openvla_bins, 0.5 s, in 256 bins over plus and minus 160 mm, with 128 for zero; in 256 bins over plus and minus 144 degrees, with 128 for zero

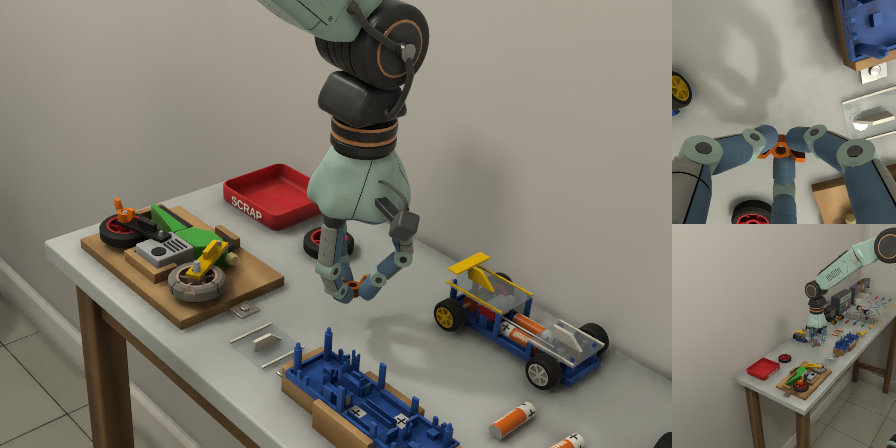R 16 59 899, -6 87 49, -99 -10 7, 11, tips 0 -14 146, 9 5 146, -13 8 147. Base. Camera 1325, 5 -87 -49

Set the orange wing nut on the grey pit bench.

129 152 141 128 128 128 0 128 127 129 130 129 129 126 129 129 128 128 128
